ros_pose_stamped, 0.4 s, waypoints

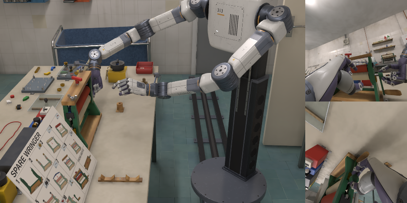R 641 -450 122, 70 71 -9, -11 -2 -99, 18, tips 14 26 124, 24 58 124, 6 61 124, -10 43 56, -22 42 51. L 580 -279 170, 53 -72 -45, -61 5 -79, 25, tips 15 -19 124, 15 -75 126, 6 -43 74, -10 -40 66, -22 -39 60. Base. Camera 1465 985 882, -59 -67 -45, -75 66 -2
right_pose: {position: {x: 0.6415, y: -0.4500, z: 0.1219}, orientation: {x: -0.674, y: 0.301, z: -0.233, w: 0.632}}
right_gripper: {position: 0.0185}
right_thumb: {thumb_x: 0.0143, thumb_y: 0.0262, thumb_z: 0.1239}
right_index: {index_x: 0.0237, index_y: 0.0585, index_z: 0.1242}
right_middle: {middle_x: 0.0062, middle_y: 0.0609, middle_z: 0.1242}
right_ring: {ring_x: -0.0104, ring_y: 0.0427, ring_z: 0.0557}
right_little: {little_x: -0.0218, little_y: 0.0416, little_z: 0.0508}
left_pose: {position: {x: 0.5796, y: -0.2794, z: 0.1702}, orientation: {x: -0.453, y: 0.722, z: -0.521, w: 0.039}}
left_gripper: {position: 0.0251}
left_thumb: {thumb_x: 0.0151, thumb_y: -0.0189, thumb_z: 0.1242}
left_index: {index_x: 0.0152, index_y: -0.0746, index_z: 0.1256}
left_middle: {middle_x: 0.0062, middle_y: -0.0434, middle_z: 0.0739}
left_ring: {ring_x: -0.0100, ring_y: -0.0399, ring_z: 0.0658}
left_little: {little_x: -0.0217, little_y: -0.0394, little_z: 0.0595}
base: {forward: 0.0000, left: 0.0000, turn_left: 0.000}

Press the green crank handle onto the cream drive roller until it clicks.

right_pose: {position: {x: 0.6392, y: -0.4506, z: 0.1233}, orientation: {x: -0.671, y: 0.296, z: -0.233, w: 0.639}}
right_gripper: {position: 0.0038}
right_thumb: {thumb_x: 0.0181, thumb_y: 0.0563, thumb_z: 0.1130}
right_index: {index_x: 0.0214, index_y: 0.0459, index_z: 0.1197}
right_middle: {middle_x: 0.0057, middle_y: 0.0480, middle_z: 0.1185}
right_ring: {ring_x: -0.0106, ring_y: 0.0430, ring_z: 0.0555}
right_little: {little_x: -0.0213, little_y: 0.0416, little_z: 0.0508}
left_pose: {position: {x: 0.5834, y: -0.2769, z: 0.1685}, orientation: {x: -0.454, y: 0.722, z: -0.521, w: 0.037}}
left_thumb: {thumb_x: 0.0151, thumb_y: -0.0190, thumb_z: 0.1243}
left_index: {index_x: 0.0153, index_y: -0.0748, index_z: 0.1258}
left_middle: {middle_x: 0.0062, middle_y: -0.0435, middle_z: 0.0740}
left_ring: {ring_x: -0.0100, ring_y: -0.0399, ring_z: 0.0655}
left_little: {little_x: -0.0212, little_y: -0.0394, little_z: 0.0593}
base: {forward: 0.0004, left: 0.0004, turn_left: 0.003}
